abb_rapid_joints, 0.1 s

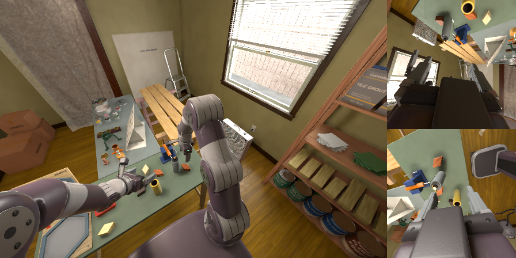R joints 7 28 6 113 4 28 84, 446 -232 1170, 8 2 -100, -99 8 -8, 73. L joints -17 -5 35 128 -46 -28 -158, 398 8 1240, 52 -51 -69, 71 71 1, 94. Torso joints 928. Base. Camera 14 -43 1810, 64 -37 -68, -50 -86 0
T_ROB_R: MoveAbsJ [7.5,28.4,5.8,113.1,4.1,28.3,83.8], vmax, fine, tool0;
T_ROB_R: g_MoveTo 72.6;
T_ROB_L: MoveAbsJ [-16.7,-5.2,34.7,127.8,-45.6,-28.4,-158.4], vmax, fine, tool0;
T_ROB_L: g_MoveTo 94.0;
Set_torso [927.5];
Set_base [0.0,0.0,0.0];

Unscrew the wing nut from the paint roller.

T_ROB_R: MoveAbsJ [3.9,37.9,5.0,103.0,0.9,30.8,87.8], vmax, fine, tool0;
T_ROB_R: g_MoveTo 67.1;
T_ROB_L: MoveAbsJ [-16.7,-5.2,34.7,127.9,-45.8,-28.4,-158.3], vmax, fine, tool0;
Set_base [-0.1,0.1,0.0];
